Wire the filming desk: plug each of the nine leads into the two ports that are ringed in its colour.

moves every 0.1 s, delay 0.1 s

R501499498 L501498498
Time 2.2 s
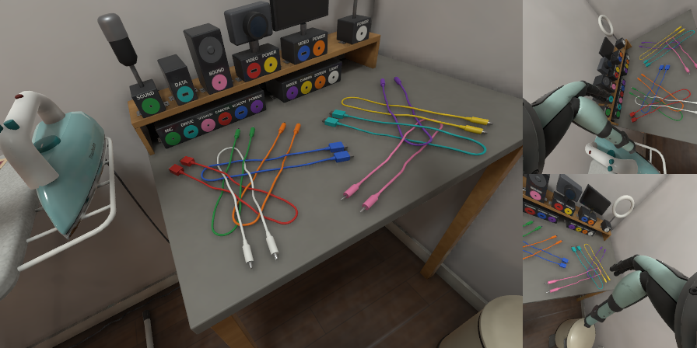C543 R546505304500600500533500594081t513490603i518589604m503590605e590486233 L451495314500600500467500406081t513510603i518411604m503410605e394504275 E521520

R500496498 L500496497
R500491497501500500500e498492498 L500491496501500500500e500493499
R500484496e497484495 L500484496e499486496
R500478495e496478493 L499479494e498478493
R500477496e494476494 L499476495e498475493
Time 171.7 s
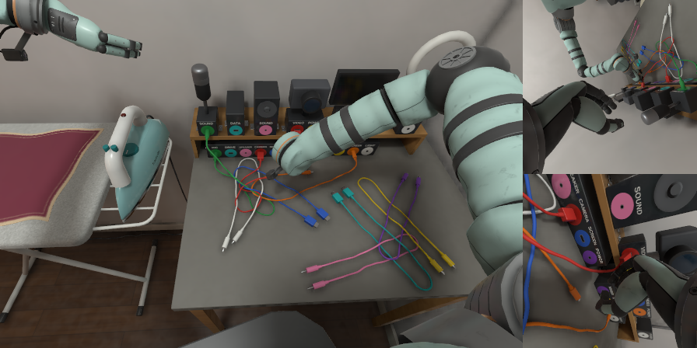C552 R540630371548586516490487599009t515522590i515551590m506536563e576544329 L445555369545553571416500554020t513477605i518445605m504444605e409550283 E481546

Ri499508501
Ri499508501
hold
R502497503t500499500i499509501
R504496502i499510501
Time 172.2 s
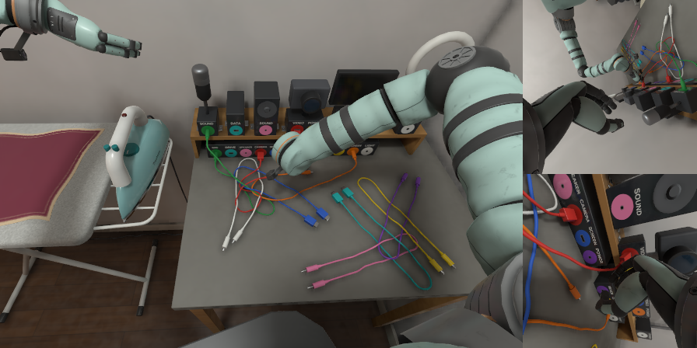C552 R540630371548586516489488599011t515522590i515554591m506536563e576544329 L445555369545553571416500554020t513477605i518445605m504444605e409550283 E481546

R507493502498499499500i499510501
R509490501498497499500i499509501
R509487502496491499500i499508501
R506483503494483499500
R504480504493478499500i499504500
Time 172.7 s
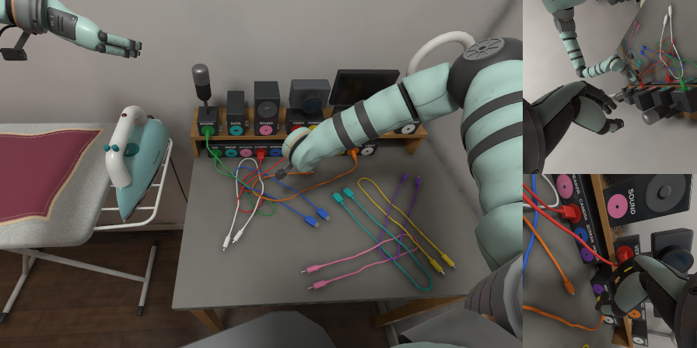C552 R543625371547586519474493596015t515522590i514562592m506536563e583539326 L445555369545553571416500554020t513477605i518445605m504444605e408550283 E481546

R502479503492475498500i500499500
R499480502493474499500i500496500e519479488
R497483503496473500500i501494500
R495487504498473501500
R494490505498473501500 L500499498
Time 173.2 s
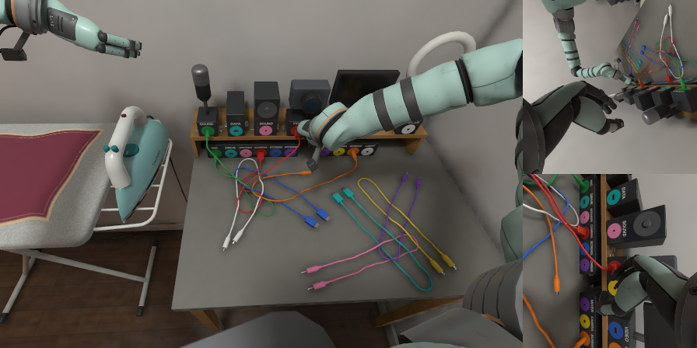C552 R541616374534588533428502569013t515521591i514558592m506536563e595530319 L445555369545553571416500554020t513477605i518445605m504444605e408550283 E481546

R494490505498473501500
R494491505498473502500
R493492505498473502500
R493494506498473501500
R492498507499473501500
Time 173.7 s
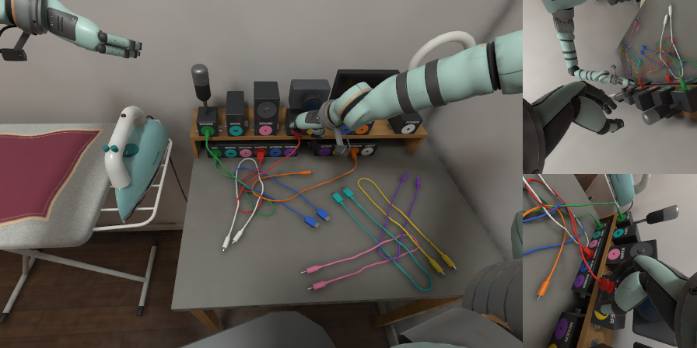C552 R537613378513590542403502525013t515521591i514558592m506536563e594523318 L445555369545554571416500554020t513477605i518445605m504444605e408551282 E481546

R491502508499474501500
R492503506499479501500e474499512
R494502504499485501500e485505508
R498501501499491500500e492506505
hold
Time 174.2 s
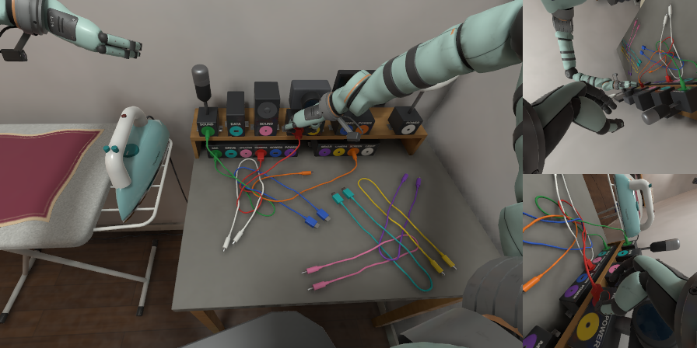C552 R534615381499590543400502495013t515521591i514558592m506536563e584521322 L445555368545554571416500554020t513477605i518445605m504444605e408550282 E481546

hold
hold
hold
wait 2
R499499499
hold
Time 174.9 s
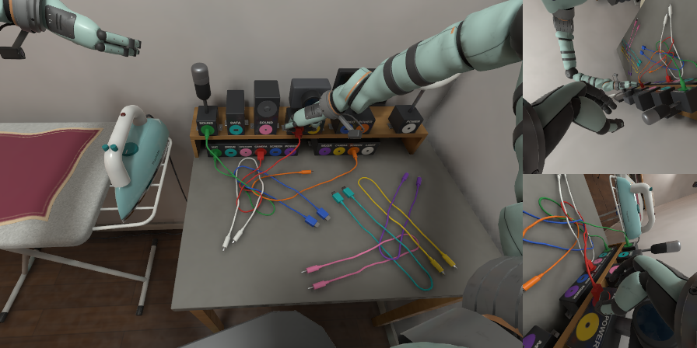C552 R534615381499590543400501495013t515521591i514558592m506536563e584522322 L445555368545554571416500554020t513477605i518445605m504444605e408550282 E481546

hold
R500502497
R500507496
R500511496e505515503
R500514496
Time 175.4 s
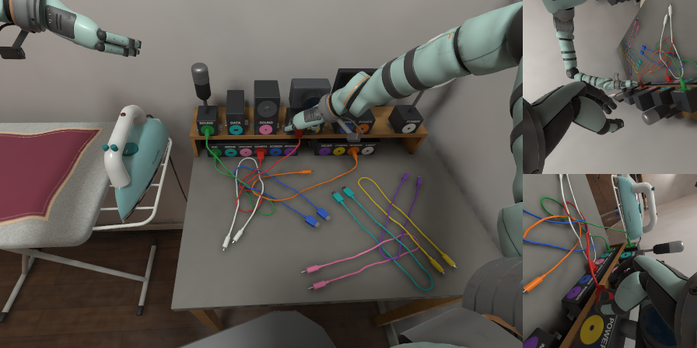C552 R534619380499591542400502495013t515521591i514558592m506536563e586525322 L445555369545553571416500554020t513477605i518445605m504444605e408550282 E481546

R500511497
R500508498
R500503499
hold
hold
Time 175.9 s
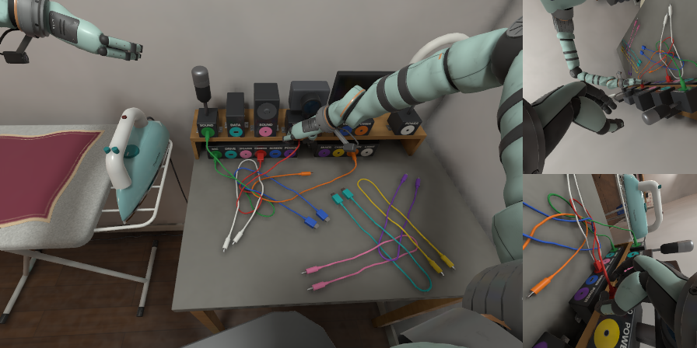C552 R534624380499591543400501495013t515521591i514558592m506536563e587530323 L445556369545554571416500554020t513477605i518445605m504444605e408551282 E481546

hold
hold
R499496499i500497500
R499495500t500502500i501494500
Rt500503500
Rt500504500i501494500
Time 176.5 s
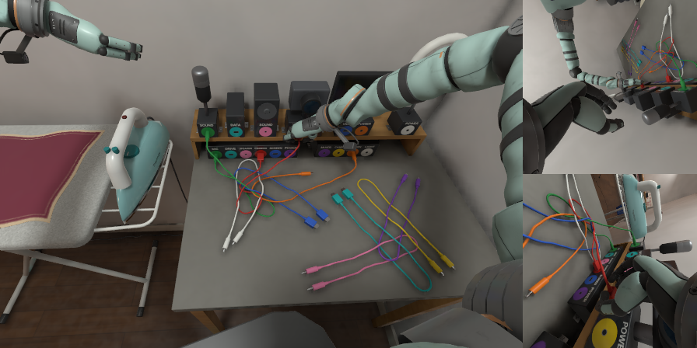C552 R534623381499590543400501495008t515523591i515552592m506536563e586529323 L445556369545554571416500554020t513477605i518445605m504444605e408551282 E481546

Ri500494500
Rt500503500i500494500
Rt500503500i501494500
Rt500503500i501495499
Rt500503500i500499500
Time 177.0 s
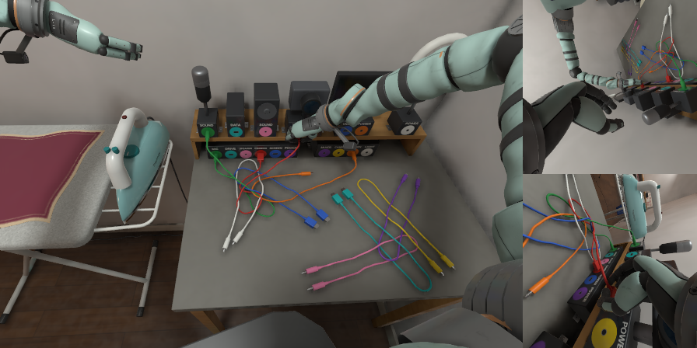C552 R534623381499590543400501495000t515528591i516545592m506536563e586529323 L445556369545554571416500554020t513477605i518445605m504444605e408551282 E481546

Rt500504500
Rt500501499i500497499m500500499
R500498499t500504498i501494497m500500498
R500499500t500504497i501493496m500500497
R500500502m500500497
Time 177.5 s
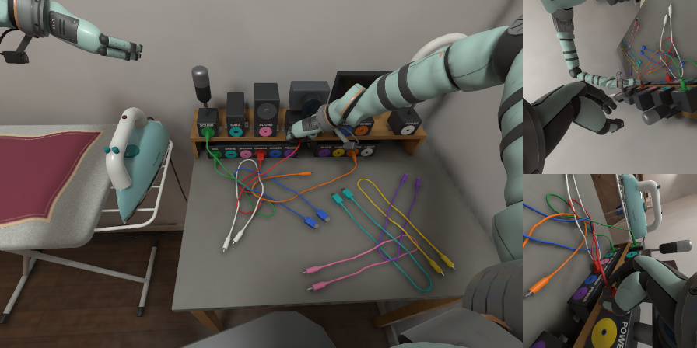C552 R534623381499591543400501495000t515529590i516544592m506536561e586530323 L445556369545554571416500554020t513477605i518445605m504444605e408551282 E481546

R500499504t500505498i501494497m500500497
R500498507m500500497
R500499508t500506498i501494497
R500499509i501493497m500500497
hold
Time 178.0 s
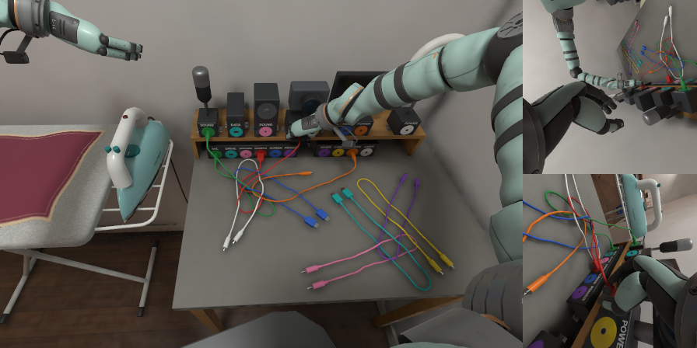C551 R534624383499591542400501495000t516529590i516543591m506536557e584531326 L445556369545553571416500554020t513477605i518445605m504444605e409551284 E481546

Ri501494497m500500497
hold
hold
R501498505m500501499
R501498503
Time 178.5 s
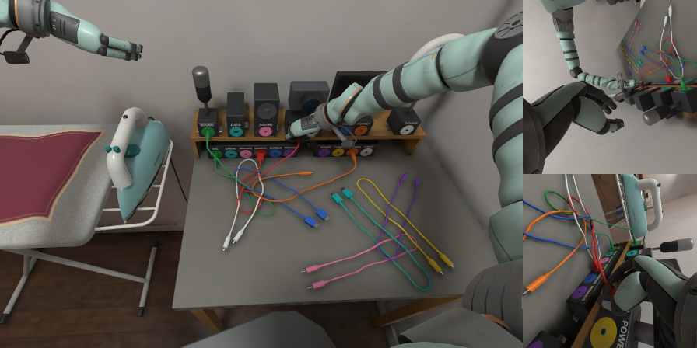C551 R534624383499590543400502495000t517529590i516543591m506537553e584531325 L445556369545553571416500554020t513477605i518445605m504444605e409551284 E481546

R501498500
R501498497
R501498495
R501498495
hold
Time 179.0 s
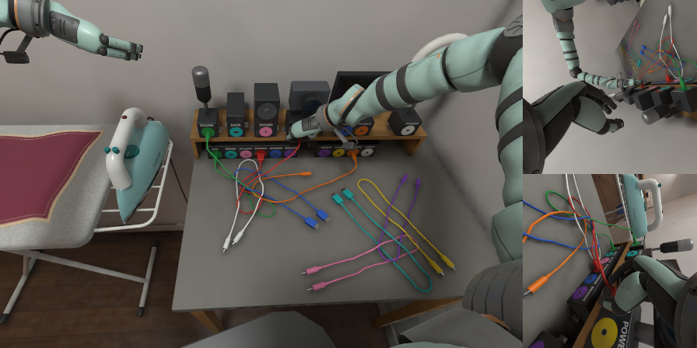C552 R534624381499590543400501495000t514529590i516543592m506537553e586530323 L445556369545554571416500554020t513477605i518445605m504444605e408551282 E481546

hold
Rt501506497
Rt501503498i501497497m500500502
R500497497t500498500i499506499m500499506
Rt500495500i498511499m500500505
Rt500494500i498511500m499500505
Rm500500502
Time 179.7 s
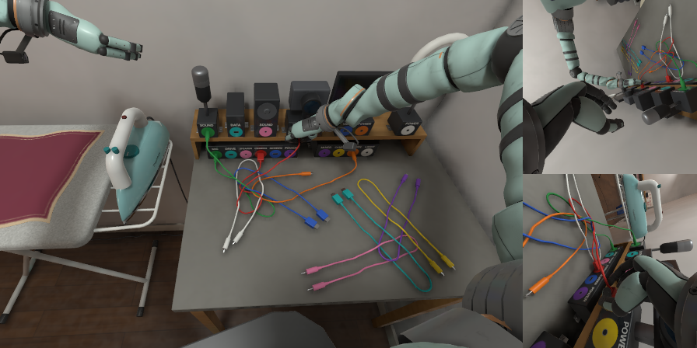C552 R534623381499590543400501495007t514526590i515553591m506537559e586530323 L445556369545553571416500554020t513477605i518445605m504444605e408551282 E481546

Rt500498500m500500504
Ri500501500
R500498499i500499500
R500494497i500499500
R500488496
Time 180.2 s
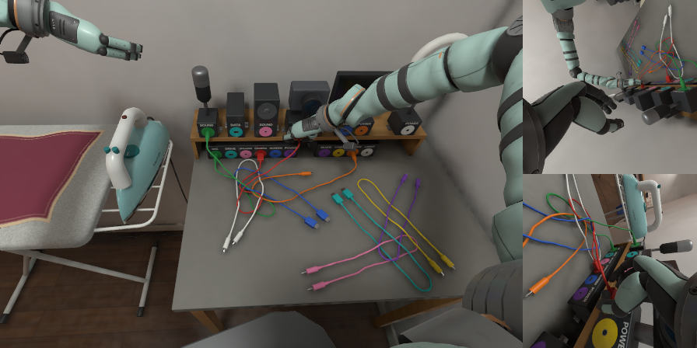C552 R534623380499591543400501495010t514524590i514555592m506537562e587529323 L445556369545554571416500554020t513477605i518445605m504444605e408551282 E481546

R501481492500501500500
R503478489499504500500
R509481485498510500500
R515488483498516500500
R521496481497522501500
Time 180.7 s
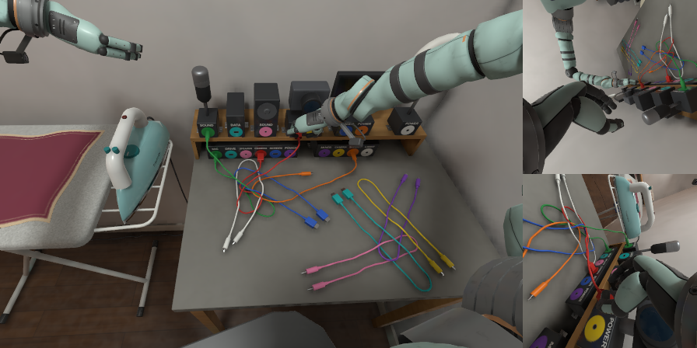C552 R538614374505591541400501510010t514524590i514555592m506537563e593520317 L445556369545553571416500554020t513477605i518445605m504444605e408551282 E481546

R524502481497526501500
R523507483497527500500
R520510485497527500500
R515514489497528501500
R511517492498528502500
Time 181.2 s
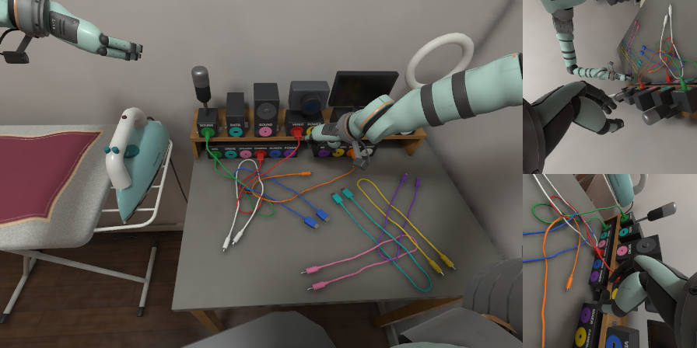C552 R549618367520593530415502553010t514524590i514555592m506537563e605528311 L445556369545554571416500554020t513477605i518445605m504444605e408551283 E481546

R509519493499527501500
R508520494499527501500e491516511
R503522496500528502500
R497524499501528502500
R490525504503527502500
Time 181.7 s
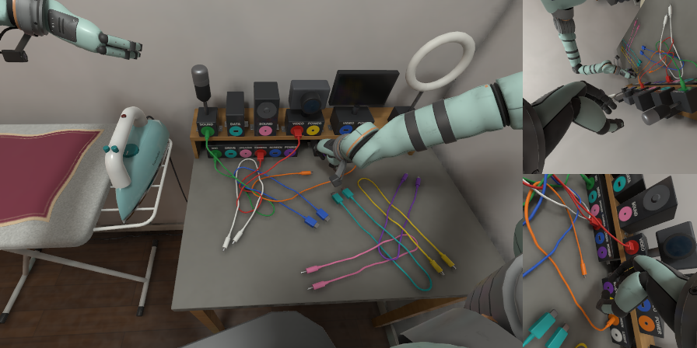C552 R553630363528595514454501589010t514524590i514555592m506537563e601538317 L445556369545554571416500554020t513477605i518445605m504444605e408551282 E481546

R485526506504525502500
R481523507504519502500e466526519
R480518508503513501500
R484511507502507500500
R489505505
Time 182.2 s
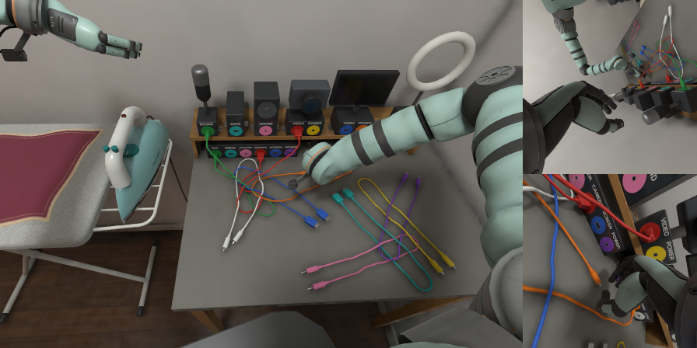C552 R544643368530595508489495599010t514524590i514555592m506537563e586550325 L445556369545554571416500554020t513477605i518445605m504444605e408551282 E481546

hold
R499499499
hold
hold
R496501503500501500500
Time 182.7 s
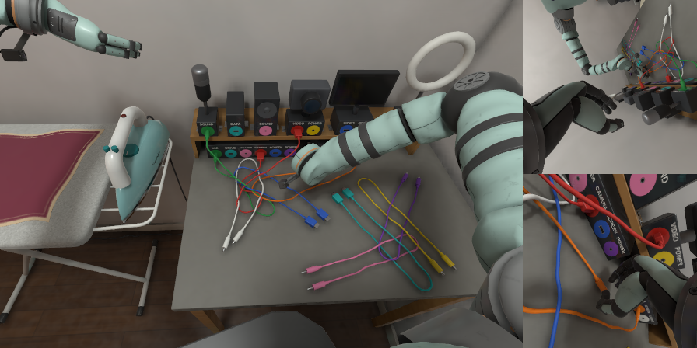C552 R543644368530595509489495599010t514524590i514555592m506537563e584551326 L445556369545553571416500554020t513477605i518445605m504444605e408551282 E481546

R493505506500502500500
R492509507500503500500
R493512506
R496511503
R499508500
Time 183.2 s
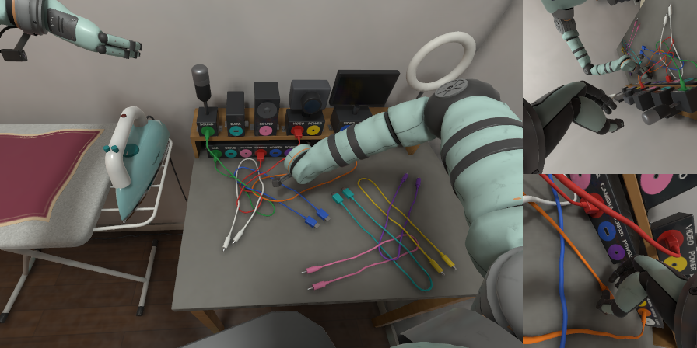C552 R540650372530595507492495600010t514524590i514555592m506537563e579556327 L445556369545554571416500554020t513477605i518445605m504444605e408551282 E481546

hold
R500501498
Rt501500501
hold
Rt501502501i500498500
Rt501504501i501495500
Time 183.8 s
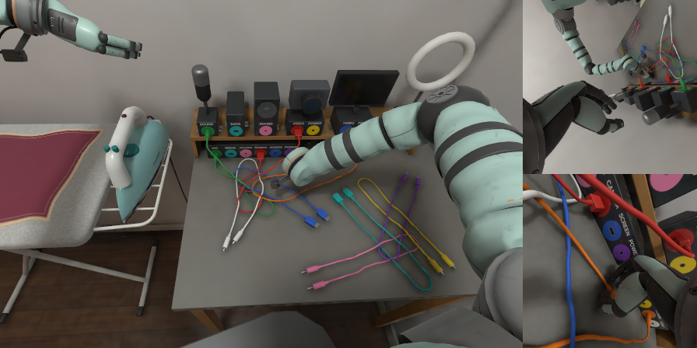C552 R539651372530595508492495600009t514524590i515555591m506537563e579557327 L445556369545553571416500554020t513477605i518445605m504444605e408551283 E481546

hold
R501500499500501500500i500496501
Ri500496501
R501501499500500500500t501502500i501496500
R501501499i501495500
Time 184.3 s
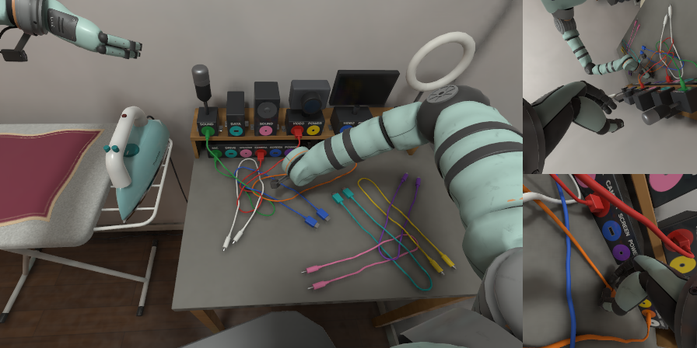C552 R540651372530595507493495600002t514529590i516548591m506537563e579557327 L445556369545553571416500554020t513477605i518445605m504444605e408551283 E481546

Rt500503500i500495500
hold
Rt501499500i500501500
Rt501502499i501497499m500500499
Rt501505498i501495498m500500497
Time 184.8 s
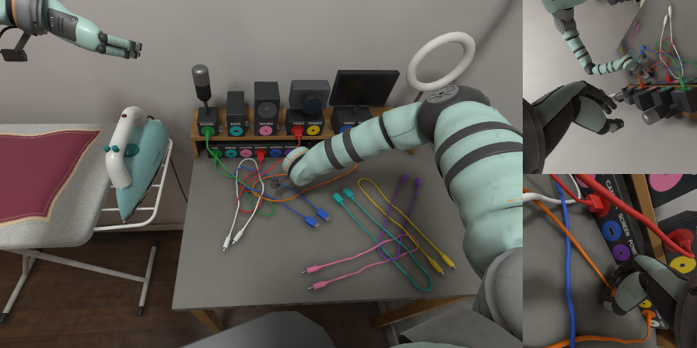C552 R540651372530595507493495600000t515530589i516546591m506537562e579557327 L445556369545553571416500554020t513477605i518445605m504444605e408551283 E481546

hold
R502497498m500500497
R506493497m500500497
R515487495e511488498
R522484493t500502499i500498499m500500497
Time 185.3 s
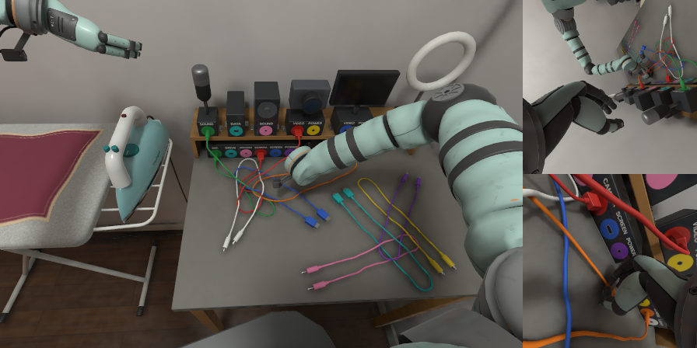C552 R543648371530595507493495600000t515530590i516545591m506537558e582554326 L445556369545554571416500554020t513477605i518445605m504444605e408551282 E481546

R521485493
R516489495
R509494497
Rm500500501
hold
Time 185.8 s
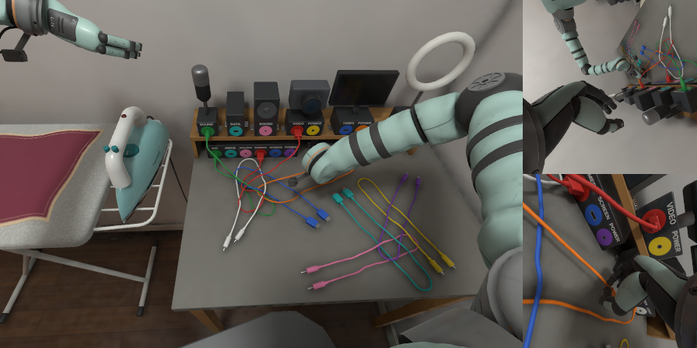C552 R550644369530595507493495600000t514530590i516545591m506537556e588550324 L445556369545553571416500554020t513477605i518445605m504444605e408551282 E481546

R499498499
hold
hold
R501498498
R506495498500496500500
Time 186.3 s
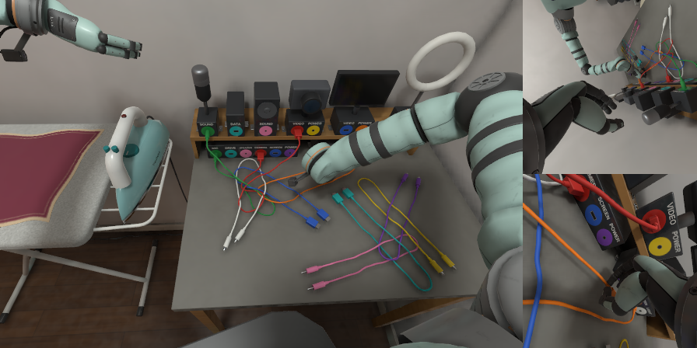C552 R550644369530595507493495600000t514530590i516545591m506537557e589550324 L445556369545553571416500554020t513477605i518445605m504444605e408551282 E481546

R513490497499491500500
R525484495499485500500
R534479493499479500500
R538475493498475500500
R538474495498473500500t501504499i501497499m500500499e536472469
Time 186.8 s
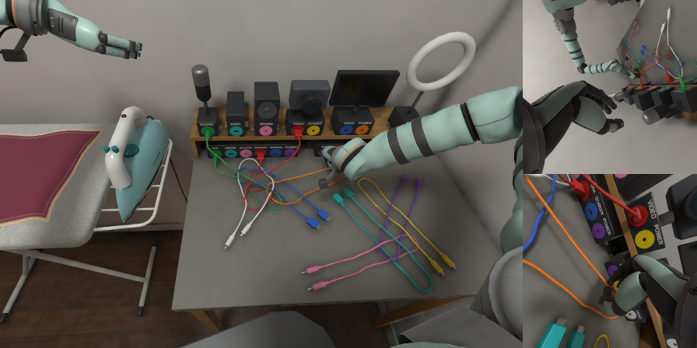C552 R563636367527595514462497592000t514530590i516545591m506537557e606540313 L445556369545553571416500554020t513477605i518445605m504444605e408551282 E481546

R536475498498473500500i501496499e527474470
R534475500498473500500t501505498i501496498m500500498e519475474
R532476501498472500500i501495497m500500498
R530476503499473500500t501506497i501494497m500500498
R527478504499475500500m500501498e499484495
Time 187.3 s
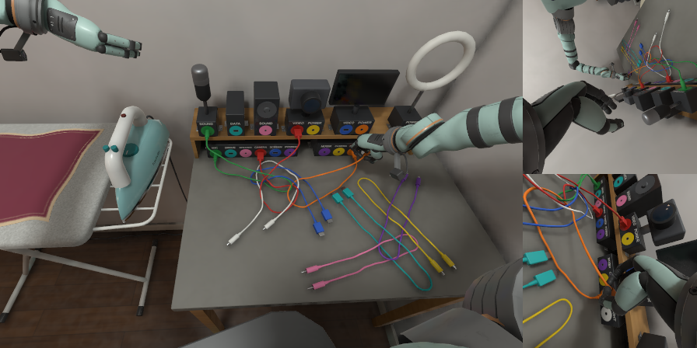C552 R583622368515596524418499557000t515531590i517545592m506537554e615527300 L445555369545554571416500554020t513477605i518445605m504444605e408551282 E481546

R524481504499476499500e500494497
R522484504498476498500e501503500
R518486507498475499500e499509505
R509491508499478499500e496512511
R498499507499483499500e492512515
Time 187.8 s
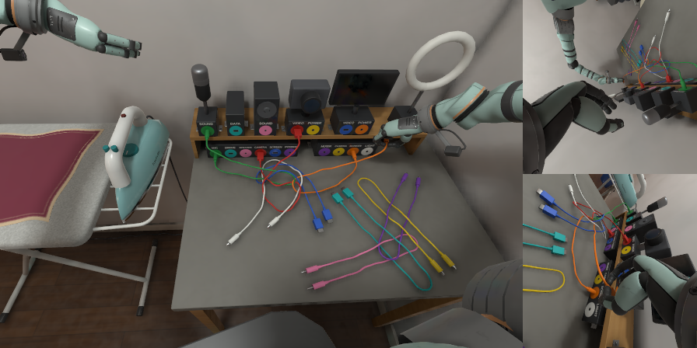C552 R591616372507596527402502520000t515531590i517545592m506538553e615528300 L445555369545554571416500554020t513477605i518445605m504444605e408551282 E481546

R487506507499489499500t500504499i499496498e490514517
R478512507500493500500t500503499i499497499m500499501e489515517
R478512508500496500500m500499502
R484508509500498500500m500499503
R491504508500499500500
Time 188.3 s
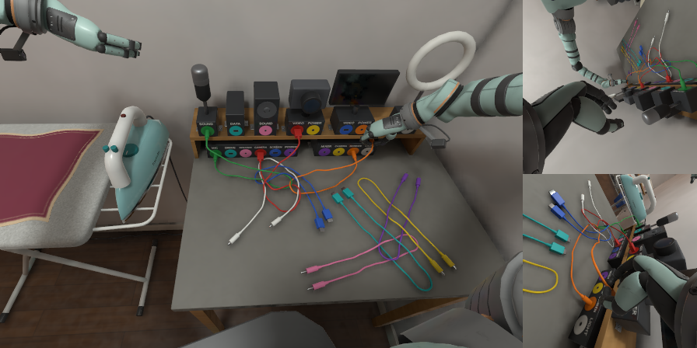C552 R582622377504597526400502507000t515530591i516545592m506537555e610534308 L445555369545554571416500554020t513477605i518445605m504444605e408550282 E481546

R496500506
R499499502501500500500
hold
hold
hold
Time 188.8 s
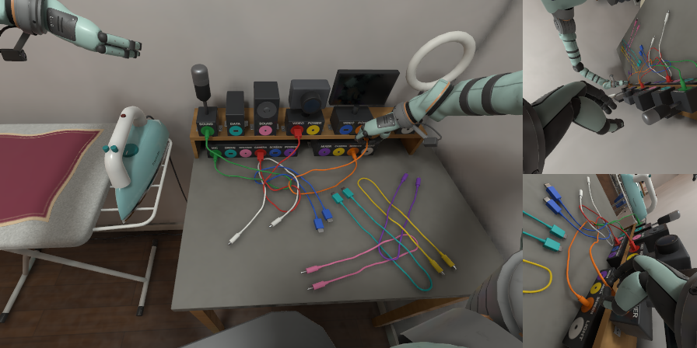C552 R582623379504596527400502507000t515530591i516545592m506537556e609535310 L445555369545554571416500554020t513477605i518445605m504444605e408551282 E481546

hold
hold
R499497499
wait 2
R500499499501494500500
R500500499503488500500
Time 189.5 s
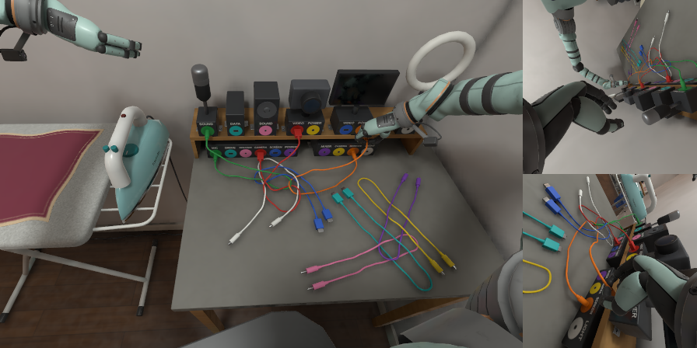C552 R582623379503596527400502503000t515530591i516545592m506537556e608536310 L445555369545554571416500554020t513477605i518445605m504444605e408551282 E481546

R500501500503487499500
R500501499503488499500
R499499499502492500500
hold
R500498499
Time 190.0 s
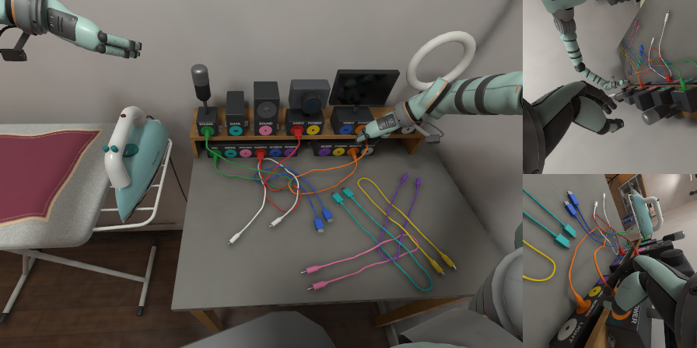C552 R582624379498595531401503486000t515530591i516545592m506537556e607538312 L445555369545554571416500554020t513477605i518445605m504444605e408551282 E481546

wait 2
R499498500
R499498502
R499497504
R499496504
R500497503
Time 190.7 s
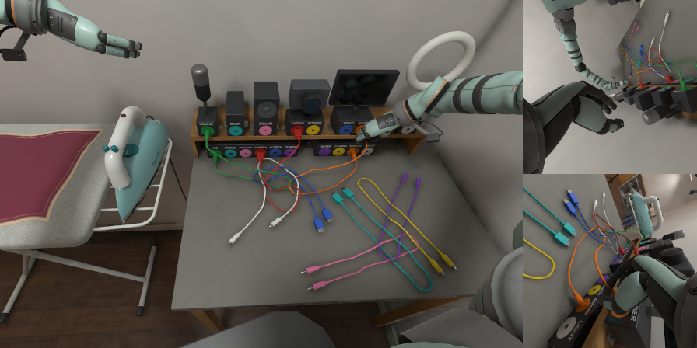C552 R582623381498595531401503486000t515530591i516545592m506537556e606539313 L445555369545554571416500554020t513477605i518445605m504444605e408551282 E481546

R500497502m500500501
Rt500504498i501496497
Rt500505498m500500499
R499498501i501495497
Rt500506497m500500498
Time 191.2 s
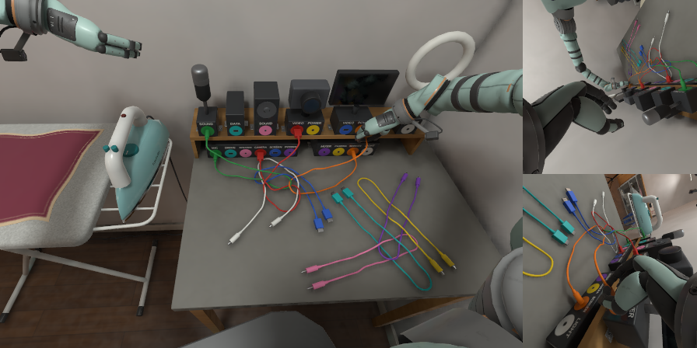C552 R582623382498595531401503486000t516531590i516545592m506537556e605540314 L445555369545553571416500554020t513477605i518445605m504444605e408551283 E481546

Ri501494497m500501498
R499497501
R499497503m500501498
R499498505
R499499508
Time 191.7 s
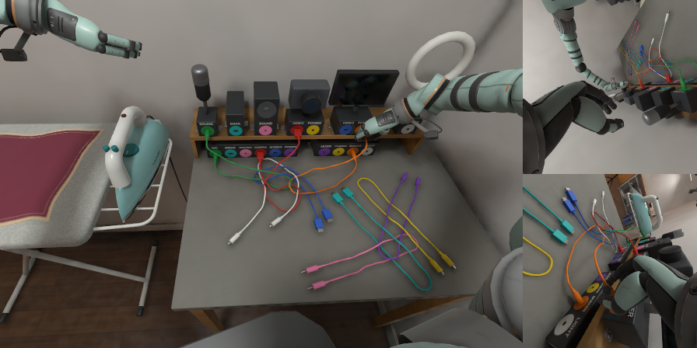C552 R582623383498595531401503486000t516531590i516545592m506538553e604541315 L445555369545553571416500554020t513477605i518445605m504444605e408551283 E481546

R499499508
R499497509
hold
hold
R500499505
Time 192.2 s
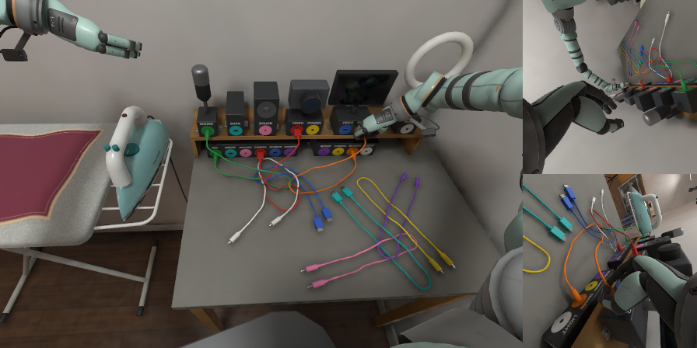C551 R582623385498595531401503486000t517531590i516545591m506538552e603542317 L445555369545553571416500554020t513477605i518445605m504444605e409550284 E481546

hold
hold
R500499503
R500499500
R500499498
R500499496
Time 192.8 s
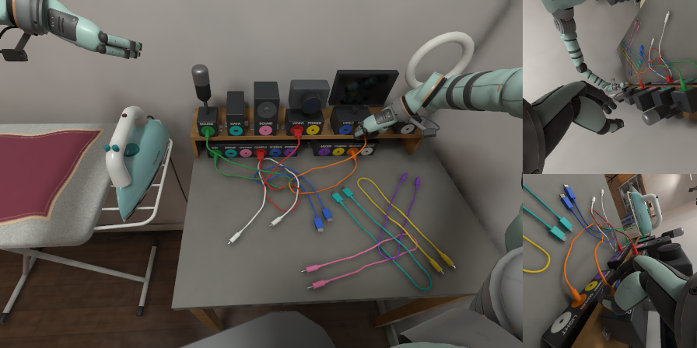C552 R582623384498595531401503486000t516531590i516545592m506538552e604541315 L445556369545554571416500554020t513477605i518445605m504444605e408550283 E481546

hold
hold
hold
Rt500504498i501495497m500500501
Rt499500500i500501499m500499504
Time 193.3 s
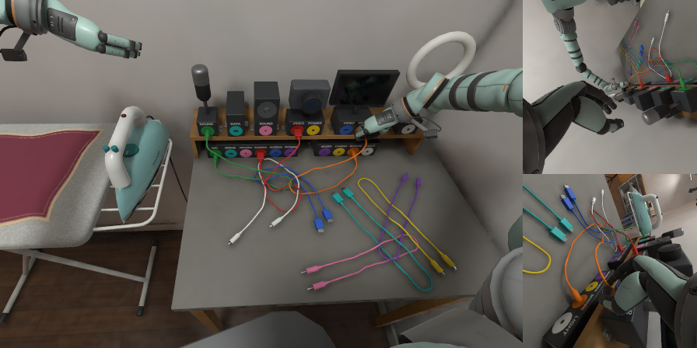C552 R582623383498595531401503486000t515531590i516545592m506538553e604541314 L445555369545554571416500554020t513477605i518445605m504444605e408551282 E481546

Rt499494501i499508500m499499508
Rt499493501i499510500
R499498498t500493501i499509500m500500505
Rt500496500i499504500
Rt500499500i500501500m500500502
